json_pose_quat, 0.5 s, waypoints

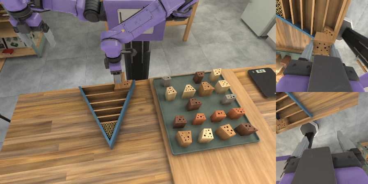R 388 -413 352, 0 0 -100, 0 -100 0, 94. L 441 -94 190, -1 1 -100, -99 -15 1, 52. Base. Camera 940 9 787, -56 0 -83, 0 100 0
{"right": {"position": [0.388, -0.413, 0.352], "rotation": [0.000, 1.000, 0.001, 0.001], "gripper": 0.094}, "left": {"position": [0.441, -0.094, 0.190], "rotation": [0.001, -0.759, 0.652, 0.006], "gripper": 0.052}, "base": [0.000, 0.000, 0.000]}

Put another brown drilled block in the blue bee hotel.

{"left": {"position": [0.418, -0.154, 0.163], "rotation": [0.001, -0.758, 0.652, 0.002], "gripper": 0.042}}
